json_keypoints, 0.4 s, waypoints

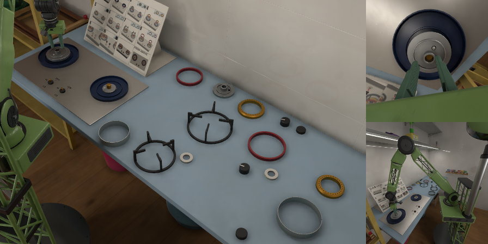R 697 168 932, -1 0 -100, -33 94 0, 38. Base. Camera -710 -992 2077, 68 24 -70, 33 -94 0
{"arm": {"points": [697.9, 168.9, 1052.4, 706.7, 141.0, 932.4, 687.4, 195.9, 932.3]}, "base": [0.0, 0.0, 0.000]}

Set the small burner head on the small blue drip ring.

{"arm": {"points": [706.1, 99.8, 1073.4, 726.2, 75.9, 953.4, 685.0, 122.4, 953.3]}, "base": [-0.1, -0.1, 0.000]}
